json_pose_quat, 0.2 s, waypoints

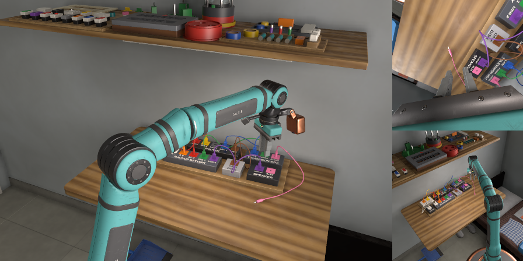R 745 -182 212, 0 1 -100, 55 84 0, 25. Base. Camera -248 -594 864, 71 52 -48, 59 -81 1
{"arm": {"position": [0.745, -0.182, 0.212], "rotation": [0.001, -0.287, -0.958, -0.003], "gripper": 0.025}, "base": [0.000, 0.000, 0.000]}

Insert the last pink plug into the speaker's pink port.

{"arm": {"position": [0.698, -0.194, 0.076], "rotation": [0.022, -0.240, -0.970, -0.005]}, "base": [0.000, 0.000, -0.001]}
